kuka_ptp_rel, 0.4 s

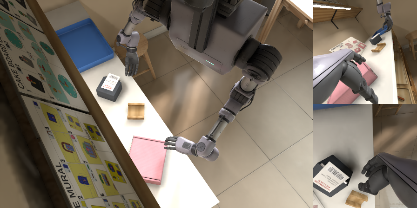R joints -43 36 53 141 -40 48, 7 -471 80, 83 44 -33, -32 -11 -94, 26, tips 15 27 124, 22 68 125, 5 67 125, -13 67 122, -33 68 109. L joints -20 -4 86 59 -70 -104, 212 53 92, 4 -37 -93, -18 91 -37, 96, tips 15 12 123, 26 -104 125, 5 -106 125, -16 -106 122, -40 -102 103. Torso joints 749. Base. Camera 772 299 1566, -41 -29 -87, -61 79 2

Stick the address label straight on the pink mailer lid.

R: PTP_REL {A1 2.66, A2 1.98, A3 -7.45, A4 4.60, A5 1.69, A6 2.50}
R: GRIP(25.6)
L: PTP_REL {A1 -0.04, A2 0.06, A3 0.03, A4 0.04, A5 0.00, A6 0.01}
